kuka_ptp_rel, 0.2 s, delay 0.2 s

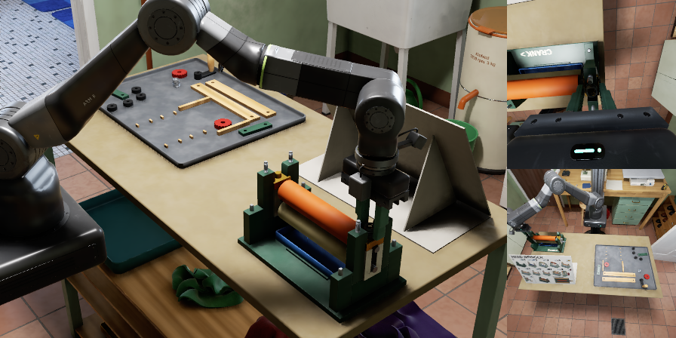R joints 48 59 40 0 81 -50, 474 -560 155, 0 0 -100, 2 -100 0, 29. Torso joints 499. Base. Camera -288 -1275 890, 50 70 -51, 81 -59 -1

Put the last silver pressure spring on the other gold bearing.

PTP_REL {A1 -1.68, A2 -3.65, A3 2.12, A4 -0.02, A5 1.52, A6 1.68}
